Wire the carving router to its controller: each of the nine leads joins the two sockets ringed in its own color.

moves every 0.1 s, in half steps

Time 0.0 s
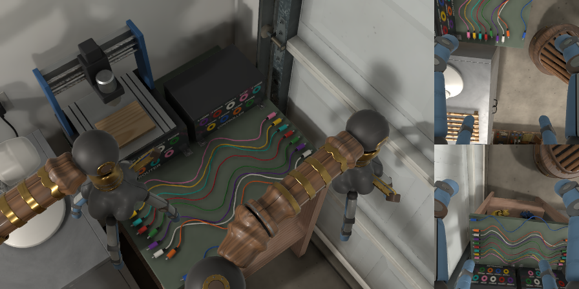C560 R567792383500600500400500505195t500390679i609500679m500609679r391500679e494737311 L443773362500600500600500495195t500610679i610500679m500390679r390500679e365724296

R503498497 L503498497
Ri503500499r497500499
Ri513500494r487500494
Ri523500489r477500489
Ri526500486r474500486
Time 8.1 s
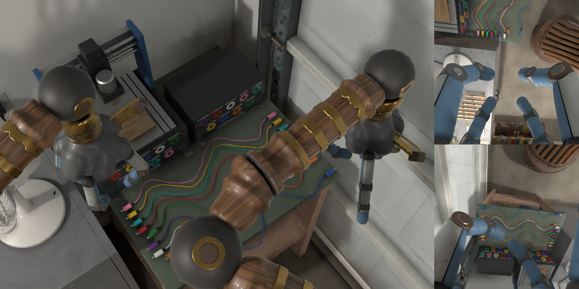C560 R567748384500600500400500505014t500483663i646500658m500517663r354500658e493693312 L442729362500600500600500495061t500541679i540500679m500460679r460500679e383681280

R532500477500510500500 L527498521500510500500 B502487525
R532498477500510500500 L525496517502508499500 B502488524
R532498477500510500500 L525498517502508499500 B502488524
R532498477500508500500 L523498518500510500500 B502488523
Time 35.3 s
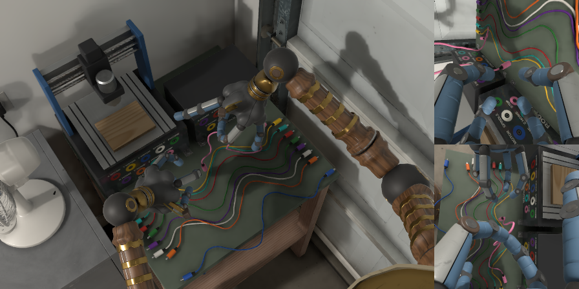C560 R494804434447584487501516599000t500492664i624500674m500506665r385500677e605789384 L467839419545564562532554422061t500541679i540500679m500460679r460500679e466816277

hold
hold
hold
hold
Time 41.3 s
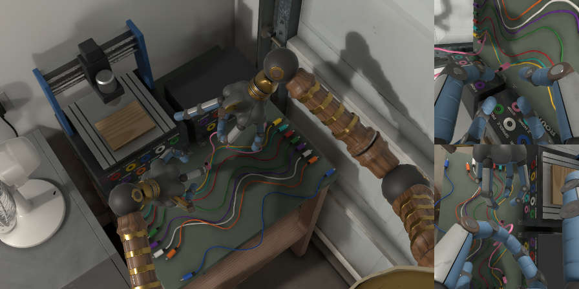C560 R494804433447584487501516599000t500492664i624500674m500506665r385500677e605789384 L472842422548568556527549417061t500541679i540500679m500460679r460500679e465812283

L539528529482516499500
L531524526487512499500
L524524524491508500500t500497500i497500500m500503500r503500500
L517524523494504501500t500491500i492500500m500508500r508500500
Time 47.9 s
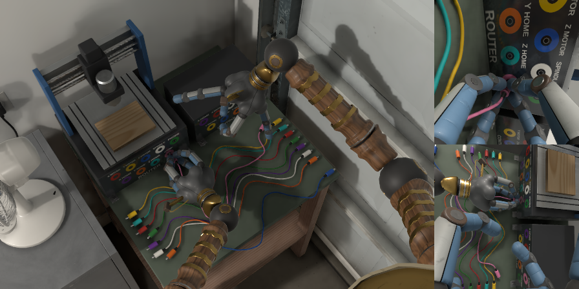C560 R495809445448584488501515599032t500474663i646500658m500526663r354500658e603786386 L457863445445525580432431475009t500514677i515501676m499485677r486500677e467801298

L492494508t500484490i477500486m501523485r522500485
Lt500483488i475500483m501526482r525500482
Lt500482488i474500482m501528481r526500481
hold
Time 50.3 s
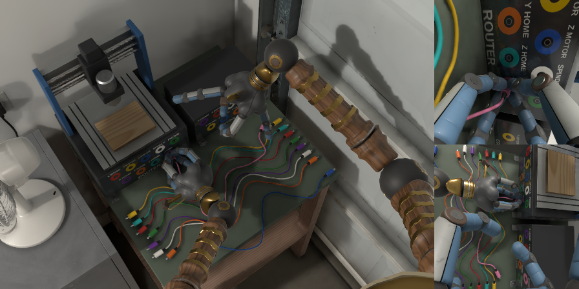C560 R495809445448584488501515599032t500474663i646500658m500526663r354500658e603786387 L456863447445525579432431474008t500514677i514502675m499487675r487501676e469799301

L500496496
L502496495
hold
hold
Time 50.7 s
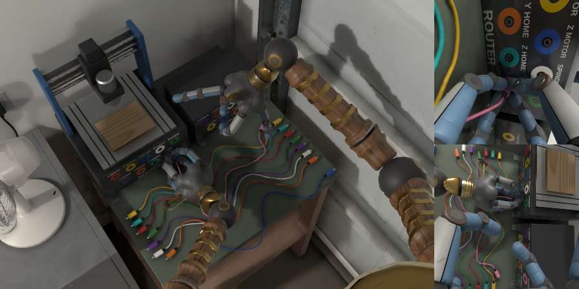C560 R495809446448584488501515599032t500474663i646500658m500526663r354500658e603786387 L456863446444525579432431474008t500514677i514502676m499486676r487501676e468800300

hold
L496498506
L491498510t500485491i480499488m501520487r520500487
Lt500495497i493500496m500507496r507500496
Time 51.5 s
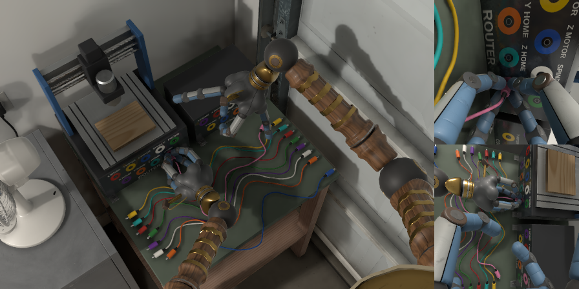C560 R495809445448584488501515599032t500474663i646500658m500526663r354500658e603786386 L456863447444525579432431474012t500516677i517502676m499484676r485501676e468800300

L503496492
L516488476
L529478457500500500500e476518469
L531464447499498498500
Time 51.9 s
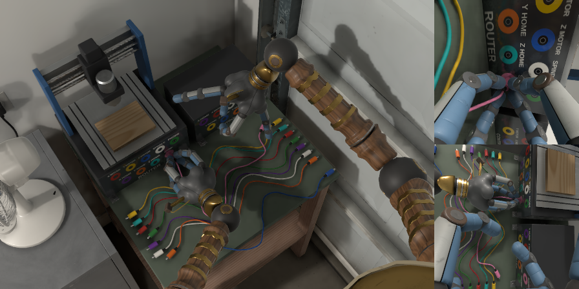C560 R495809446448584488501515599032t500474663i646500658m500526663r354500658e604786386 L459861442445525579432431474013t500516677i517502676m499484676r484501676e464803295

L526456445497494497500t500502500i500499500m500500501r499500501
L518448442495492498500t500503501i502499502m500498502r497500502
L505444437492492497500t500505501i505499502m501494502r494499502
L489442431492490497500t500510501i511499502m501489501r489499501
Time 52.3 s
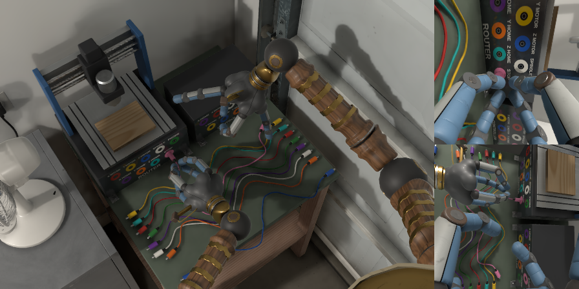C560 R495809445448584488501515599032t500474663i646500658m500526663r354500658e604786386 L463851430442530576431432475018t500520678i518501678m499482678r482500678e458808285

R496504495501498497500t500503500m500498500 L476444425492488497500t500514501i515499501m501484501r485500501
R476532480507490486500t500505500m500495500 L467448420491486495500t500517501i518499501m500482501r482500501e472514456
R454562466512480473500 L462450418489486496500t500513500i514500501m500486501r486500501
R445576459516476467500t500505500m500495500e438474518 L458450416489486496500r491500500
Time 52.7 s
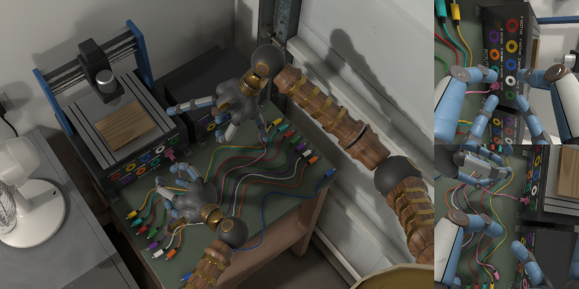C560 R491817442458590488495511599024t500478663i646500658m500522663r354500658e598784388 L457839413437538568431432474055t500538679i537500679m500463679r463500679e451812273

R445578459516476467500t500505500m500495500e432474515 L458452416489486496500i504500500m500496500
R448578457517476469500t500501500m500499500e425478509 L459450417489486496500
R449576459515476469500t500503498i497500502m500495497r503500502 L461450417489486496500
R454576461512480473500t500501500i501500500m500499499r499500500 L460450415489486494500
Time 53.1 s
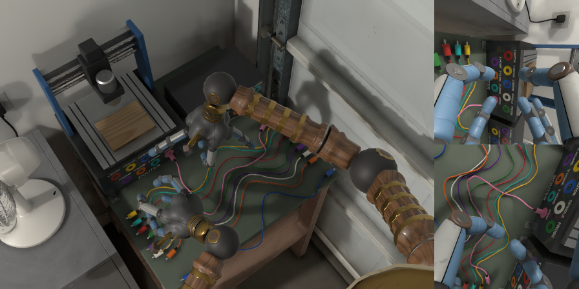C560 R480835434483598493478503597017t500482662i645500658m500518662r355500658e583780390 L448829395433545559431433473062t500541679i540500679m500459679r459500679e448815262

R456576465512482477500t500503498i498500502m500495497r502500502 L458450416489486494500
R459578468511484480500t500505497i494500505m500492495r506500505 L459452417489486496500
R466572471510488483500t500506496i492500506m500490494r508500506 L463456422489486496500
R480544480507494490500t500498502i503500498m500503503r497500498e459496492 L477472449492490497500
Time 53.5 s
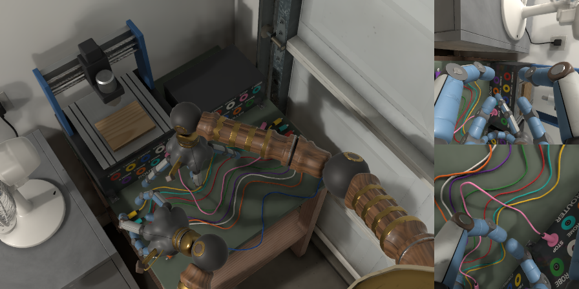C560 R471852427500600499466501594003t500488659i639500663m500510657r361500663e568780386 L440819377431552549430434472062t500541679i541500679m500459679r459500679e446817254

R494512492504498498500e487494499
Rm500507505r494500495
L502498499
R504498498t500499501i502500498m500501501
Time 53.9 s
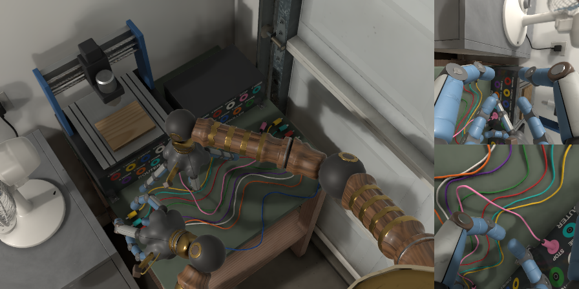C560 R471854427501600500466500594013t500484662i644500659m500516662r356500659e567779386 L439818375430553547431434472062t500541679i541500679m500459679r459500679e446817254

Ri502500498
R503512497500494500500
R508538494500482500500
R512556493500474500500
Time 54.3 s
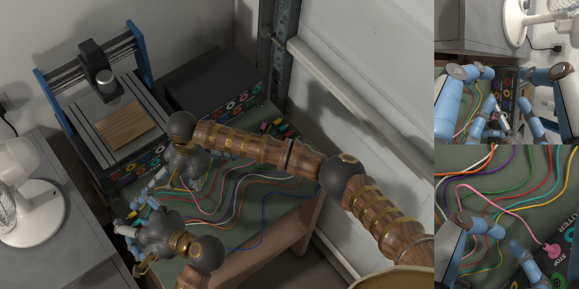C560 R471858426501600500460500591014t500483663i644500660m500517663r356500659e567781386 L438818375430553547431434472062t500541679i541500679m500459679r459500679e446817254

R513558494500472500500i503500497
R512550497500476500500
R509546496500482500500
R507536495501488502500
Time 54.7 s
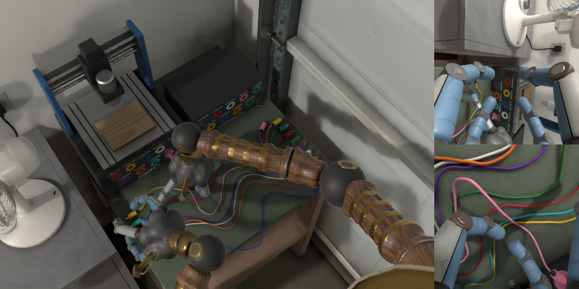C560 R474870426501600499444501583014t500483663i644500660m500517663r356500659e567784383 L438818375430553547431434472062t500541679i541500679m500459679r459500679e445817254

R503524497
R503512497t500494500m500506500
R504506494t500488500m500511500
R505504491t500485501m500511500
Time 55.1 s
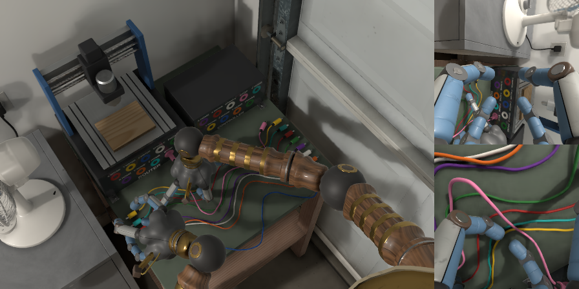C560 R474874425500600500442500581022t500480660i644500660m500522662r356500659e568786382 L438818375430553547431434472062t500541679i541500679m500459679r459500679e445817254

R505500491t500486503e499496503
R505500491t500489503
R507500490t500492504
R509500490
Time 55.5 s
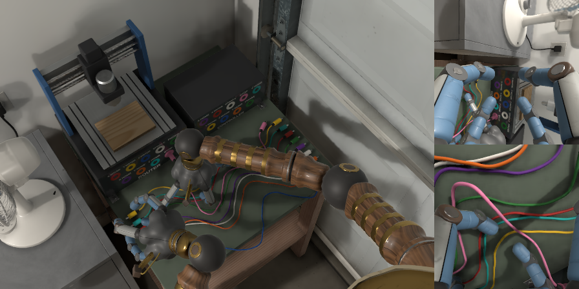C560 R475874424500600500442500581041t500468661i644500660m500529663r356500659e569786383 L438818375430553547431434472062t500541679i541500679m500459679r459500679e446817254

R507500490t500496504
R505502491t500497504
R504502494t500498504
R503496497
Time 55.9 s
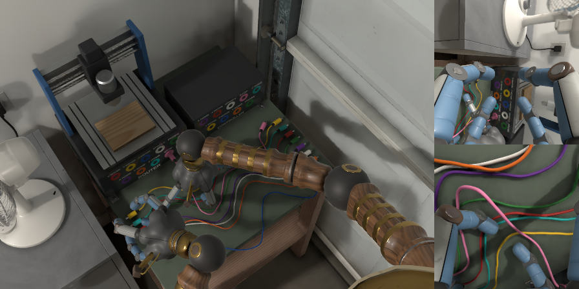C560 R476873423500600500442500581040t500469662i644500660m500529663r356500659e571787383 L438818375430553547431434472062t500541679i541500679m500459679r459500679e446817254

R503488497t500497504
R501486497t500504501i502500498m500495500
R499488498t500511498m500489500
R500492500t500515498m500489500
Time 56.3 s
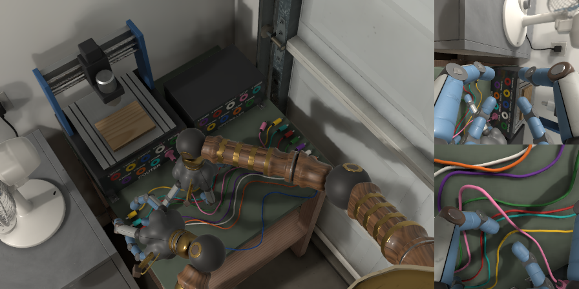C560 R476871423500600500442500581032t500473664i643500660m500524663r356500659e571786383 L438818375430553547431434472062t500541679i541500679m500459679r459500679e445817254

R500496500t500503498m500498498r499500499
R500500500t500505497i500500499m500494496r501500501
R498500501t500501500i503500497m500500501r498500498
R498500501t500504499i503500497m500496499r499500499
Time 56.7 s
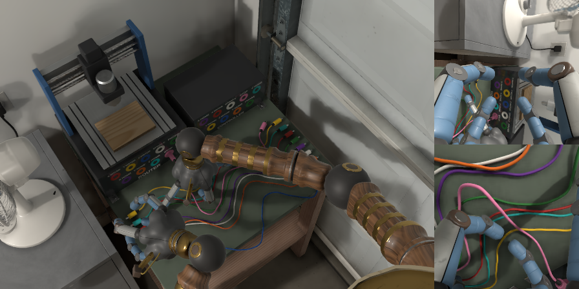C560 R475872424500600500442500581017t500481661i640500663m500517661r357500660e570786383 L438818375430553547431434472062t500541679i541500679m500459679r459500679e446817254

Rt500504498i501500499m500493496r502500502
R499506498t500501501i506500495m500499501r497500497
R499514498t500500501i506500495m500500501r497500497
R501514497t500502499i503500498m500498499r500500499
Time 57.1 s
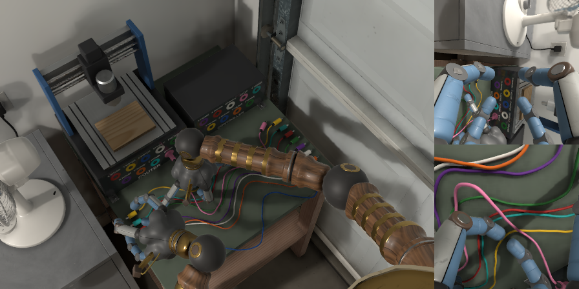C560 R475873424500600500442500581012t500483662i643500660m500515661r356500659e569786383 L438818375430553547431434472062t500541679i541500679m500459679r459500679e446817254

R502506499t500503501i503500497m500497502r498500498
Rt500503501
Rt500503502m500498502
Rt500504501m500496501
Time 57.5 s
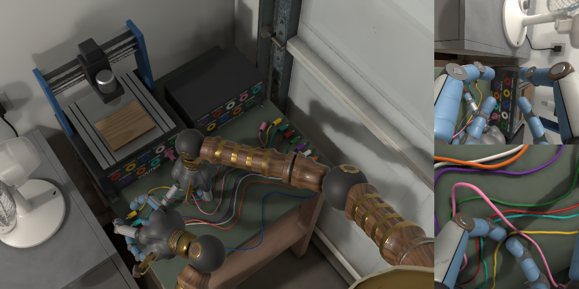C560 R475874424500600500442500581005t500487662i645500658m500512662r354500658e569786382 L438818375430553547431434472062t500541679i541500679m500459679r459500679e446817254

Rt500504501m500496501
Rt500504501m500496501
Rt500504501m500495502
Rt500505500m500494502
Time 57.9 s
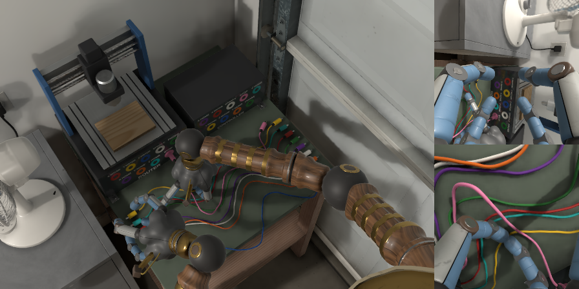C560 R475874424500600500442500581000t500491664i646500658m500508664r354500657e569786382 L438818375430553547431434472062t500541679i541500679m500459679r459500679e446817254

Rt500502498m500497498
Rt500506495i496500503m500492494r504500504
Rt500510492i493500506m500487490r508500506
Rt500511492i492500506m500485489
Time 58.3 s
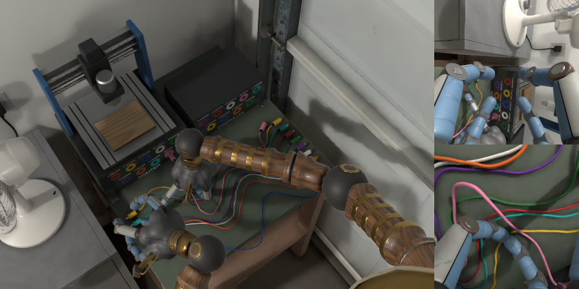C560 R475873424500600500442500581000t500491664i642500660m500507664r358500661e569786382 L438818375430553547431434472062t500541679i541500679m500459679r459500679e446817254

Ri492500506r508500506
Ri492500506r508500506
Ri492500505r508500505
Ri492500505r508500505
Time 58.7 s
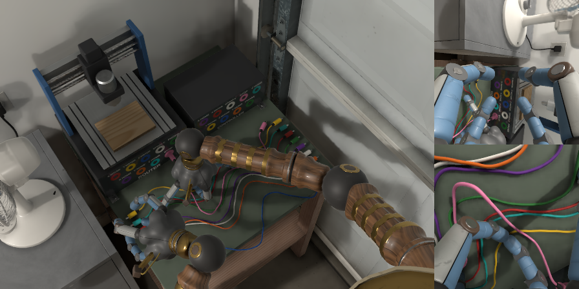C560 R475873424500600500442500581000t500492664i636500666m500507664r365500666e569786382 L438818375430553547431434472062t500541679i541500679m500459679r459500679e446817254

R503492497i492500505r508500505
R505470498i492500505r508500505
R509444500501500502500i492500505r508500505
R512424503500502504500i492500505r508500505e527480521
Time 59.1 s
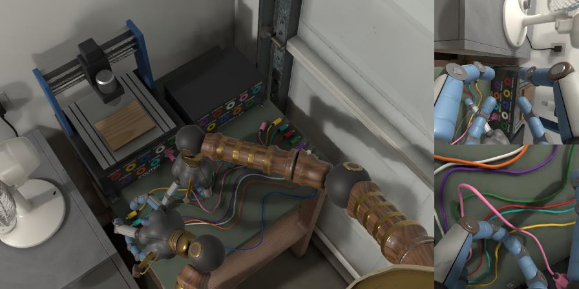C560 R476867424500600500442500581000t500492665i627500671m500507665r373500671e572786384 L438818375430554547431434472062t500541679i541500679m500459679r459500679e445817254

R520414506499506512500i492500504r508500504e545484522
R526408510498512521500i492500504r509500504e565500513
R536408513498518529500i493500503r506500503e586516501
R543408518499520538500e600530489
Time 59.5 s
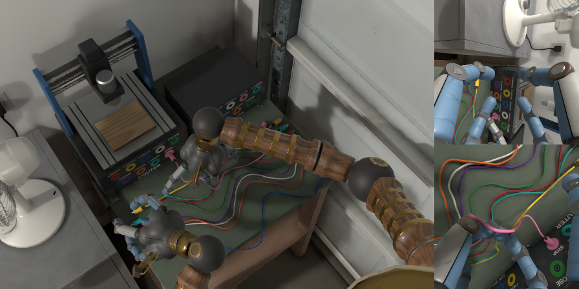C560 R480848427485599501450492586000t500492665i618500676m500507665r383500676e588786386 L438818375430553547431434472062t500541679i541500679m500459679r459500679e445817254

R547410518499522542500e602540473 L505500507502494490500
R547412518498524545500e594548461 L514502522507482471500
R545418517498524545500e578548453 L521506532509474457500
R538428516498522540500e560546452 L522508536509474452500
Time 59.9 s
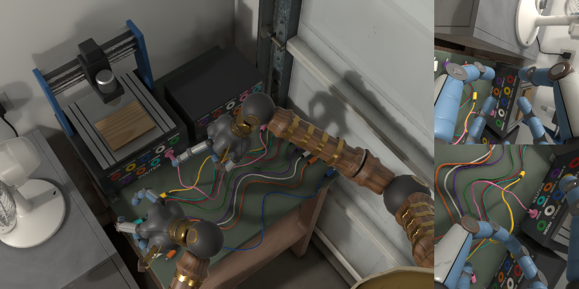C560 R490829431455589506470479593000t500492665i616500676m500507665r384500677e609796378 L441819379436565541423449461062t500541679i541500679m500459679r459500679e449816262

R527440512497518534500e540538456 L520508535509474452500
R517454504499514527500e525532463 L517508534509472452500
R509464500501512522500e515526469 L517508534511474451500
R504472498499510518500 L519508533511474451500
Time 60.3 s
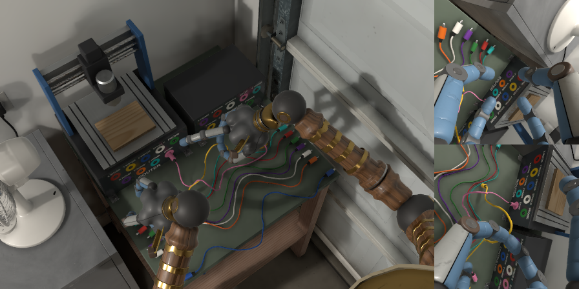C560 R493818433438577512487475596000t500492665i616500677m500507665r384500677e616803369 L446822388455582535421482442062t500541679i541500679m500459679r459500679e453813274

R503476497500508515500 L519508533511474451500
R501476497500508515500 L519508533511474451500
R500476496499508513500 L518508531509474452500
R500474496499508513500 L518508531509474452500
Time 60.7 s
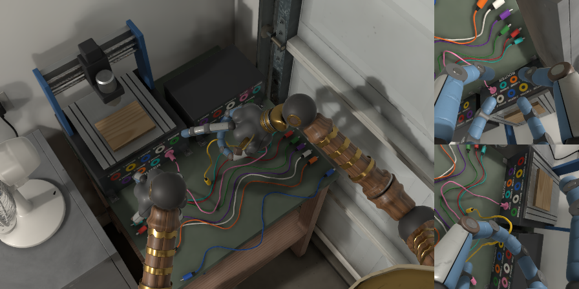C560 R494813433431570516496474597000t500492665i616500677m500507665r384500677e617808364 L452825396480592534434514426062t500541679i541500679m500459679r459500679e456810280

R500472496501506513500 L518510531511474451500
R500466496500506511500 L518510531512474453500
R499458498500504509500 L518510531512472453500
R498448496501502506500e504484518 L518512531511472451500
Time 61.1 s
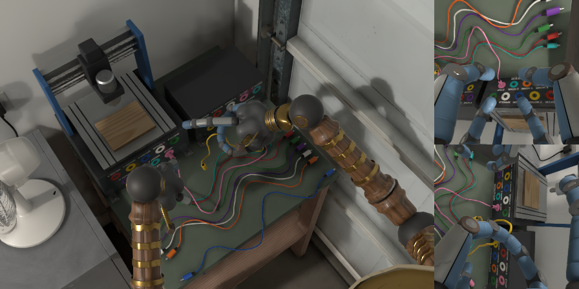C560 R494805434426564519502474597000t500492665i616500677m500507665r384500677e617810362 L457827404506591540461539417062t500541679i541500679m500459679r459500679e459810283

R498442496e504476529 L516514532511474451500
R501436497501502502500e503470536 L518512531512474453500
R500448496 L518512531512472453500
R500474496 L520512531512472453500
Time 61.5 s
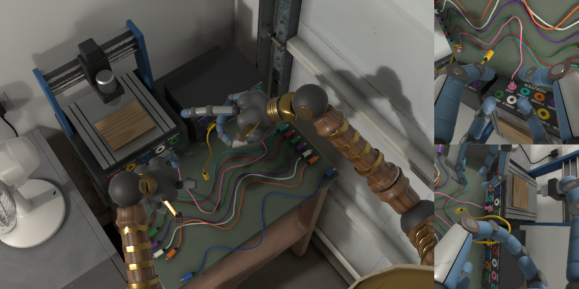C560 R494793433425563520504474596000t500492665i616500677m500507665r384500677e618804368 L462830412529582550496553415062t500541679i541500679m500459679r459500679e462812282

R498492496 L519514529512474453500
L517514530512474453500
L514512522510478463500
hold
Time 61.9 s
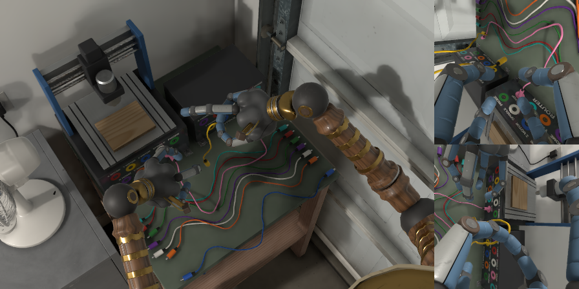C560 R493793433425563520503474596000t500492665i616500677m500507665r384500677e618804368 L467832419544566562530554421062t500541679i541500679m500459679r459500679e467815279

L501500497503498497500
L498498496
hold
hold
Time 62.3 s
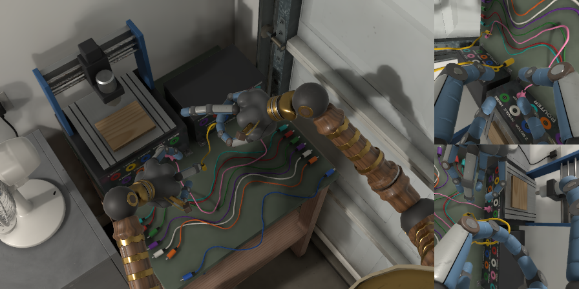C560 R493793433425563520503474596000t500492665i616500677m500507665r384500677e618804368 L467832419544564563532554422062t500541679i541500679m500459679r459500679e467816279

hold
hold
hold
hold
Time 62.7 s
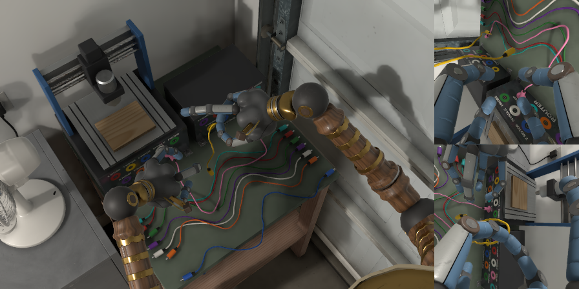C560 R493793433425563520503474596000t500492665i616500677m500507665r384500677e618804368 L467832419544564563532554422062t500541679i541500679m500459679r459500679e467816279

hold
hold
hold
hold
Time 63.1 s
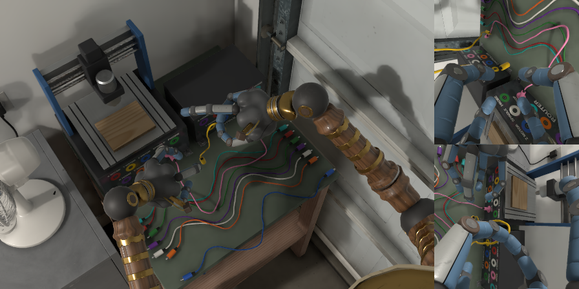C560 R493793433425563520503474596000t500492665i616500677m500507665r384500677e618804368 L467832419544564563532554422062t500541679i541500679m500459679r459500679e467816279

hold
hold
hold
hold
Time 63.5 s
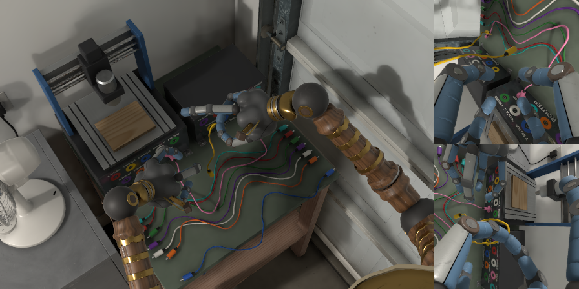C560 R493793433425563520503474596000t500492665i616500677m500507665r384500677e618804368 L467832419544564563532554422062t500541679i541500679m500459679r459500679e467816279

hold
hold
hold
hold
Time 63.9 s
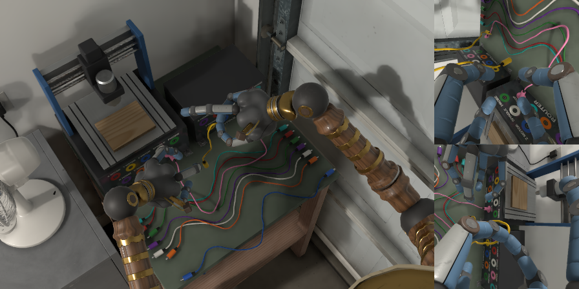C560 R493793433425563520503474596000t500492665i616500677m500507665r384500677e618804368 L467832419544564563532554422062t500541679i541500679m500459679r459500679e467816279

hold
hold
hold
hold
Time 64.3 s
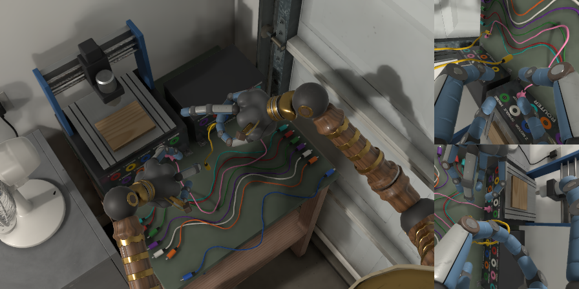C560 R493793433425563520503474596000t500492665i616500677m500507665r384500677e618804368 L467832419544564563532554422062t500541679i541500679m500459679r459500679e467816279

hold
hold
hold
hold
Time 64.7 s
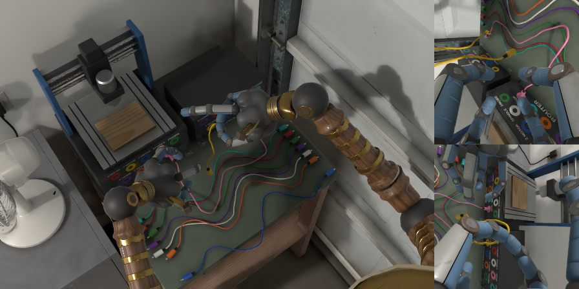C560 R493793433425563520503474596000t500492665i616500677m500507665r384500677e618804368 L467832419544564563532554422062t500541679i541500679m500459679r459500679e467816279

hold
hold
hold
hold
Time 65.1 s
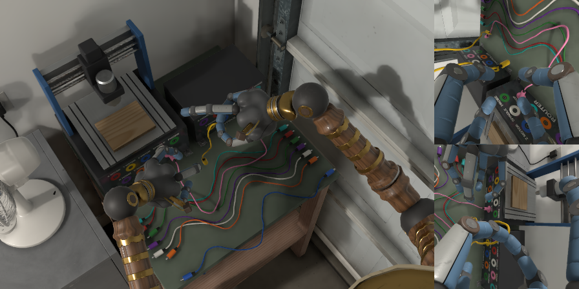C560 R493793433425563520503474596000t500492665i616500677m500507665r384500677e618804368 L467832419544564563532554422062t500541679i541500679m500459679r459500679e467816279

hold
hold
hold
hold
